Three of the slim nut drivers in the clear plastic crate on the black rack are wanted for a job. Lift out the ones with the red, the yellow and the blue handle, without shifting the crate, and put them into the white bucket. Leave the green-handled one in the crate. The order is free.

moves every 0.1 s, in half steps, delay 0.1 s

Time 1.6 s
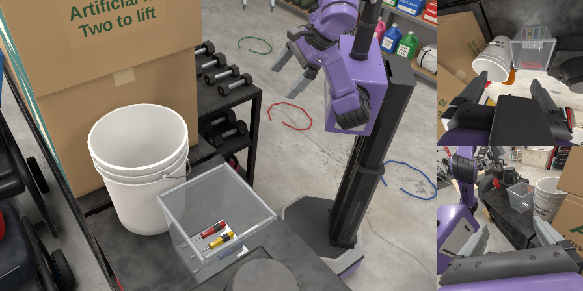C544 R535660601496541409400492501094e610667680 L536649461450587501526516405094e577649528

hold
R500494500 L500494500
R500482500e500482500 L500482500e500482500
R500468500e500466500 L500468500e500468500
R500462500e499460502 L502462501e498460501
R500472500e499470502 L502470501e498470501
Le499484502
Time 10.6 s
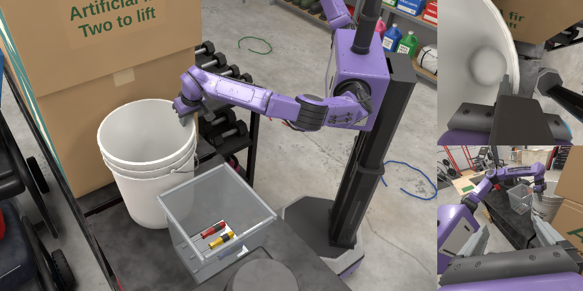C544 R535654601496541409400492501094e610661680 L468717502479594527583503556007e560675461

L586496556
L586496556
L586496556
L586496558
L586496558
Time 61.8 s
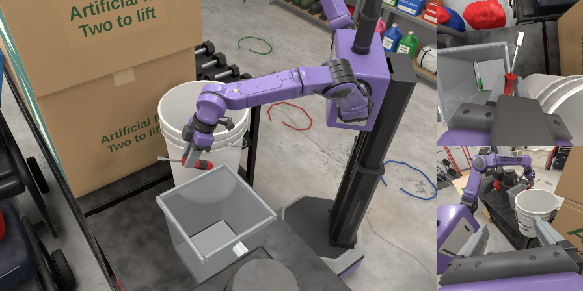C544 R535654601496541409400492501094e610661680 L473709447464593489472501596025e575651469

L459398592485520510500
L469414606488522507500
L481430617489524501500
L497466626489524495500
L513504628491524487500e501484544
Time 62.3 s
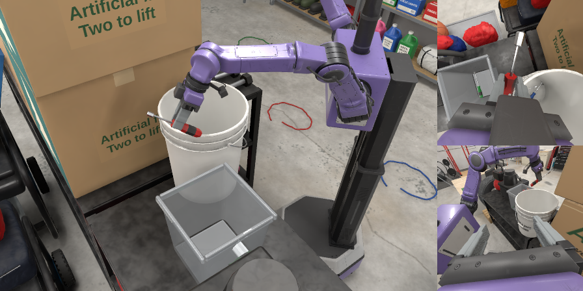C544 R535654601496541409400492501094e610661680 L465688469456588484488512599025e573646481

L528546619493522481500
L540576606494520478500
L549598588494516476500
L555610573495514474500
L555618558495512472500
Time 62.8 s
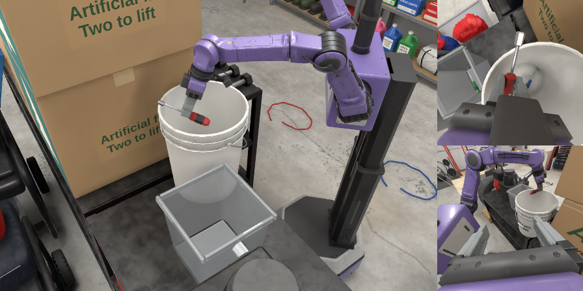C544 R535654601496541409400492501094e610661680 L471700492466593485505518598025e573643489

L551624549496510470500
L544632537496508470500e461522514
L538636529494506467500e448532515
L530638520494504467500e440542517
L527640514494502467500e434552522
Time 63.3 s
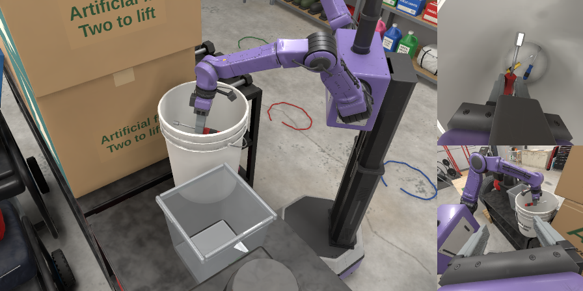C544 R535654601496541409400492501094e610661680 L480724501483597483514519597025e568645493

L525640509494502469500e432560521
L523640506496502470500
L522638504496502470500
L520638501495502472500
L517630498497504474500
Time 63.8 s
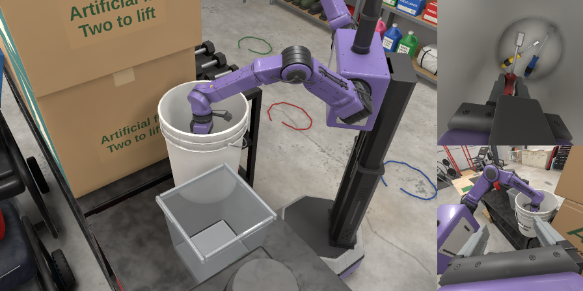C544 R535654601496541409400492501094e610661680 L485753503506598479520519596025e553658498

L517618498496504476500
L515600500497502479500
L513582499498502483500
L508562500499500487500
L506544500500500492500
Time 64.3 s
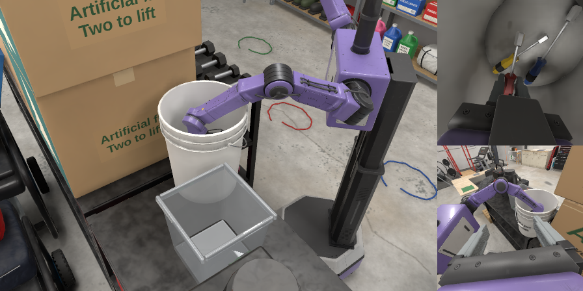C544 R535654601496541409400492501094e610661680 L488778503523594477525517595025e543675502

L504524499
L502510499501500498517
hold
hold
hold
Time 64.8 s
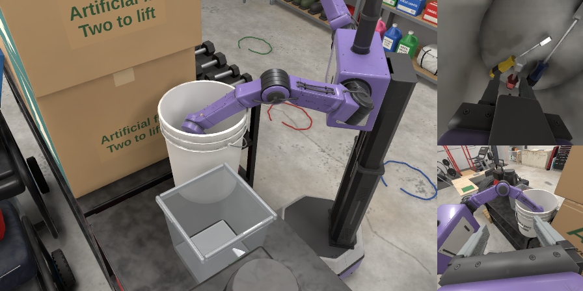C544 R535654601496541409400492501094e610661680 L489783503526594477526517595042e541681503

hold
hold
L493484502500504506503
L486468505503508513500
L478444506507512520500e524444480
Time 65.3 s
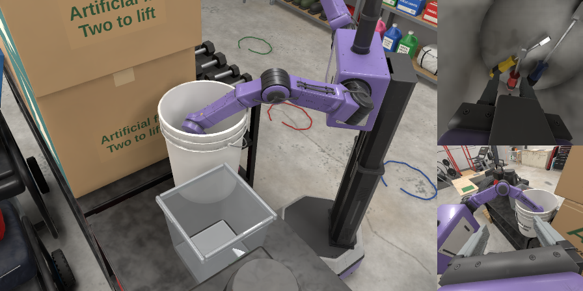C544 R535654601496541409400492501094e610661680 L488782503524594477526517595045e541680502

L473426507509516527500
L466410510510520534500
L461398512510522538500
L459392514510524538500
L459386514510524538500
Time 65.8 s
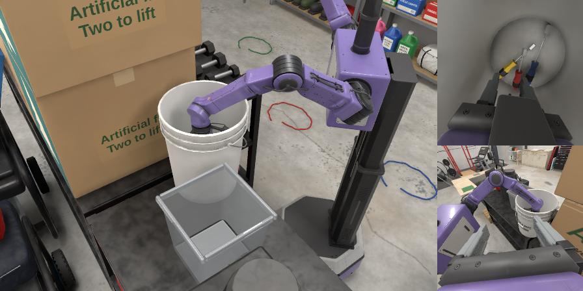C544 R535654601496541409400492501094e610661680 L483767504503598481534517593045e548666498

L461384514508526539500
L463382515508528539500e562442463
L467380514507530537500e563448459
L471376515507530537500e564456455
L479370517508532533500
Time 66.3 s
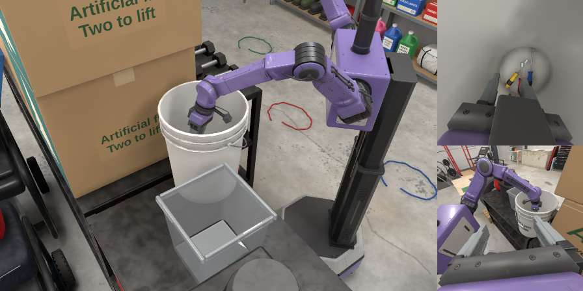C544 R535654601496541409400492501094e610661680 L474741508470595490547523585045e561652491

L492366523508534531500
L513366528509538521500
L534372534510540509500
L563388542512538495500
L586408548515536483500
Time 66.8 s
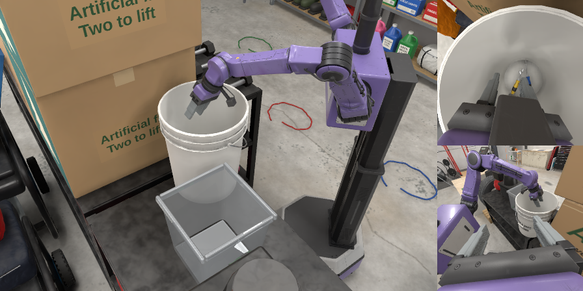C544 R535654601496541409400492501094e610661680 L475714513455589506563527573045e575645480

L609430556516532473500
L621450559517528469500e536508452
L623466560514522473500e522526440
L616480554511518476500e510542430
L600488545507512483500e502546438
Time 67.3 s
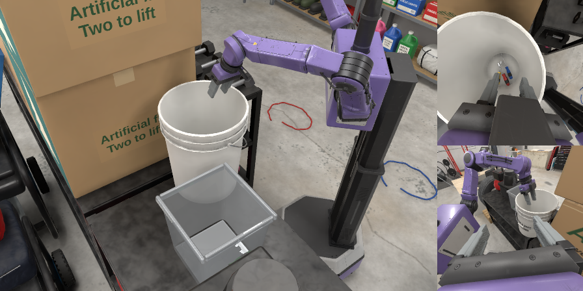C544 R535654601496541409400492501094e610660680 L495701523471593522579510561045e584646469

L580494534506508487500e498540452
L559498526e499530467
L542500520504502493500e498520477
L527502514501502496500e497512487
hold
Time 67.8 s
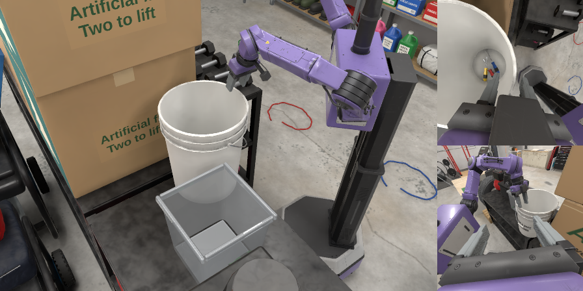C544 R535654601496541409400492501094e610661680 L511699531479594528583502556045e585653459

hold
hold
hold
L499514502e489512493
L497530503e481524487
L497548505e474536481
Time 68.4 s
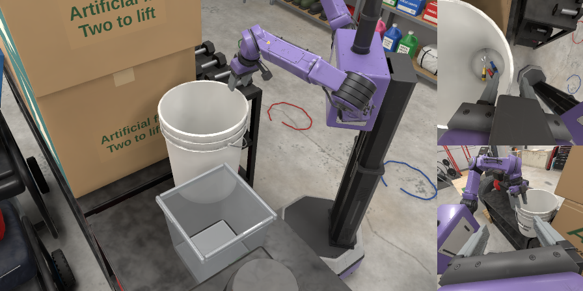C544 R535654601496541409400492501094e610660680 L513700532481594528583501556045e584654458

L497558505e470542480
L497564505e470544480
L497564503e472544480
L499556504e476540483
L499544502e481532487
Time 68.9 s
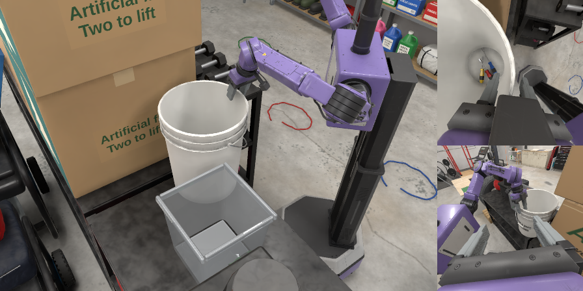C544 R535654601496541409400492501094e610661680 L512712533481594528583501556045e578662454

L499530502e486524490
L499518502e491518494
Le495512497
hold
hold
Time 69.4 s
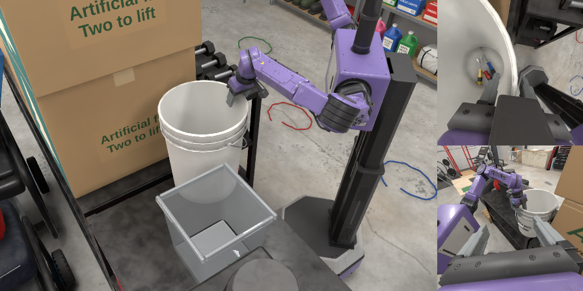C544 R535654601496541409400492501094e610661680 L512718533481594528583501556045e576668452

L500498500500500500460
L500500500500500500460
L500500500500500500460
hold
L502500501
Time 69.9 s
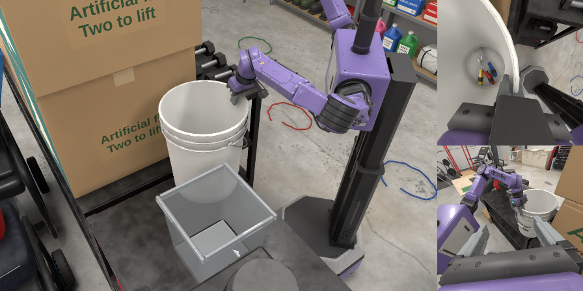C544 R535654601496541409400492501094e610661680 L512718533480594527583502555008e575668452

L498496499501500498500
L495490497500500500500
L486486490
L476486483
L458488470
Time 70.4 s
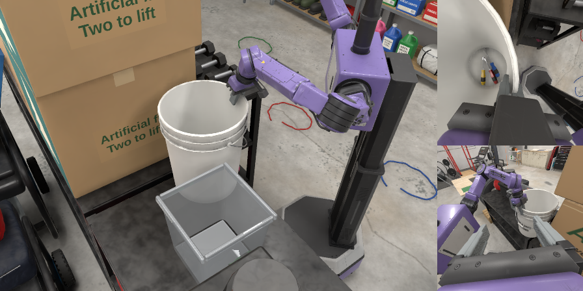C544 R535654601496541409400492501094e610661680 L511717532478594526583504555007e576667453

L441494459
L429498450
L423500448
L423500446
L427498449
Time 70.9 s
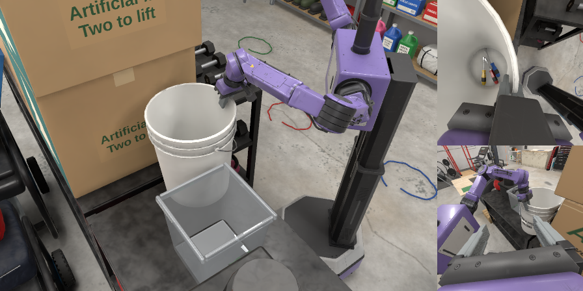C544 R535654601496541409400492501094e610661680 L501716526479594527584503555007e573669453

L429496450
L427496449e471508517
L425498449
L425500447
L425500447
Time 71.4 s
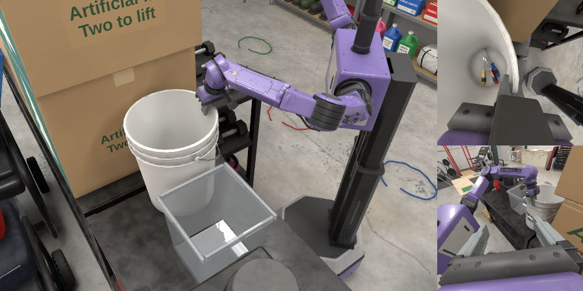C544 R535654601496541409400492501094e611660680 L486715516480594528584502555007e567670457

L430498446
L430498444
L432498446
L440500453
L452500462
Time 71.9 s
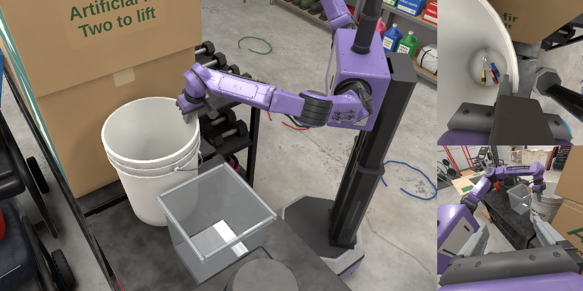C544 R535654601496541409400492501094e611660680 L471716505480594528584502554007e560672463

L470504473501498498500
L482506483501498496500
L492510492502498494500
L497514495502498494539
L499514498
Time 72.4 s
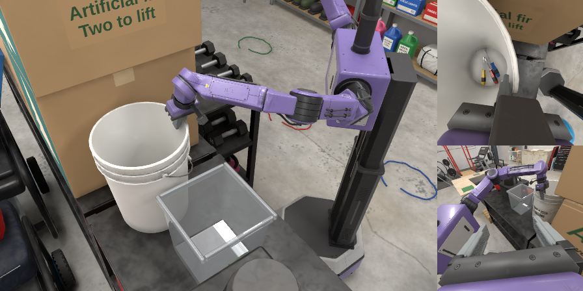C544 R535654601496541409400492501094e610660680 L462716498479594527584503555007e556673467

hold
hold
L504496501
L506474500
L505450497
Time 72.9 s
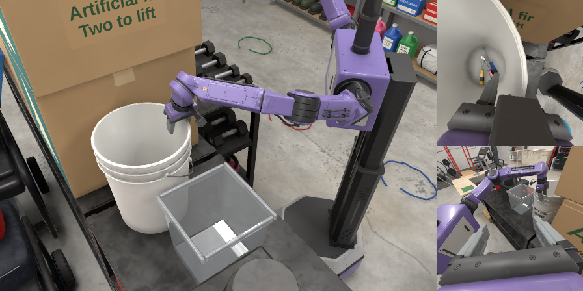C544 R535654601496541409400492501094e610660680 L462718498481594528583500556046e555674468

L506416493
L507390489500500500540
L508372488500500500540
L509368488500500500540
L508380492500500500512
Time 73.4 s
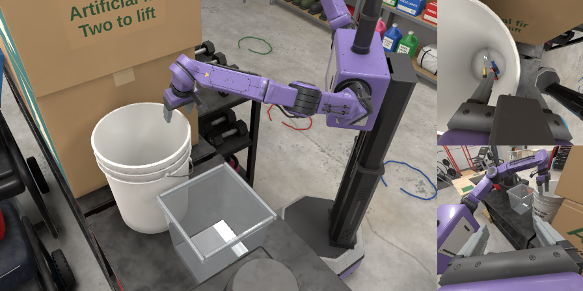C544 R535654601496541409400492501094e610660680 L463704496481594528583500556066e555669473

L508404494
L505440495
hold
hold
hold
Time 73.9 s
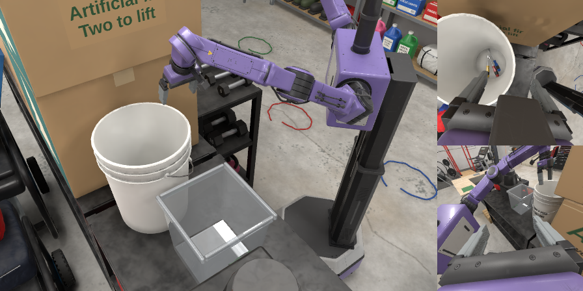C544 R535654601496541409400492501094e610660680 L465683495481594528583500556093e552666484

L500500500
hold
hold
hold
hold
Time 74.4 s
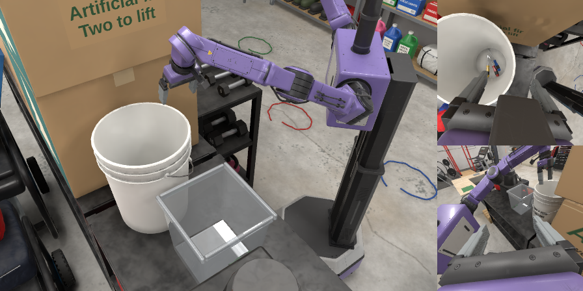C544 R535654601496541409400492501094e610660680 L465683494481594528583500556093e551666484

hold
hold
hold
hold
hold
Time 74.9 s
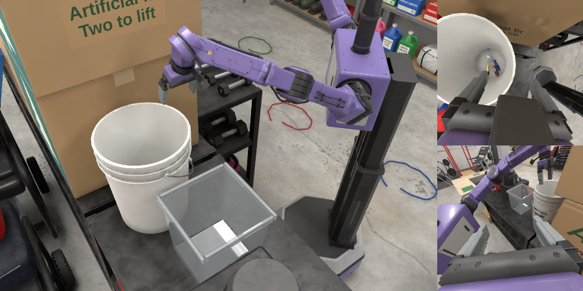C544 R535654601496541409400492501094e610660680 L465683494481594528583500556093e551666484

hold
hold
hold
hold
hold
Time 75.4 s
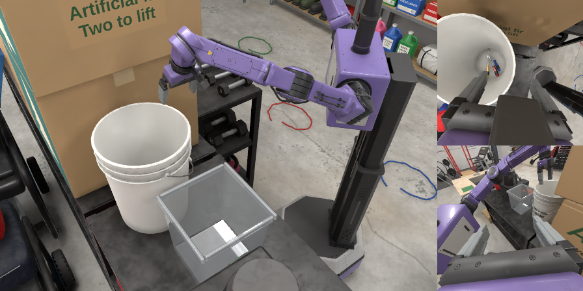C544 R535654601496541409400492501094e610660680 L465683495481594528583500556093e551666484

done
